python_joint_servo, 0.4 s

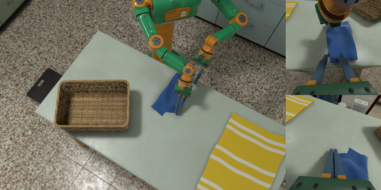R joints 77 -2 -91 41 -144 73 82, 579 -114 826, 60 -37 -71, -47 -88 6, 2. L joints 55 39 -69 113 -130 56 29, 429 5 832, 45 -53 -72, -69 -72 10, 40. Torso joints 719. Camera 1056 -362 2274, -39 6 -92, 23 97 -3
right.servo_j([1.344, -0.034, -1.584, 0.723, -2.515, 1.276, 1.432])
right.gripper.move(0.002)
left.servo_j([0.960, 0.678, -1.198, 1.968, -2.275, 0.978, 0.507])
left.gripper.move(0.040)
torso.move(0.719)

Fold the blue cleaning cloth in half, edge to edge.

right.servo_j([1.344, -0.035, -1.584, 0.721, -2.515, 1.275, 1.432])
right.gripper.move(0.004)
left.servo_j([0.941, 0.680, -1.206, 1.932, -2.276, 0.938, 0.476])
left.gripper.move(0.027)
